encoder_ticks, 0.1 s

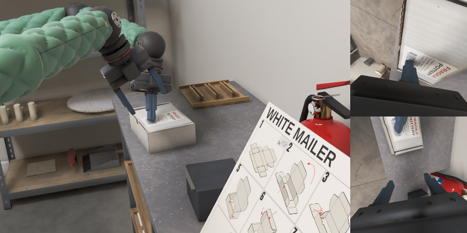R joints 114 57 -102 123 84 -75 -31, 713 -226 982, 41 9 -91, 90 13 42, 80. L joints 97 31 -97 101 -65 60 -15, 738 -74 879, -14 -50 -86, 96 14 -24, 0. Torso joints 497. Base. Camera 601 -1273 1331, 16 92 -36, 98 -19 -7
3342,2698,885,3449,3004,1198,1691,80,3152,2396,941,3197,1311,2736,1882,0,497,0,0,2048

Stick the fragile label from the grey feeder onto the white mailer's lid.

3343,2699,885,3451,3004,1197,1692,80,3168,2396,953,3196,1323,2754,1890,0,497,0,0,2048
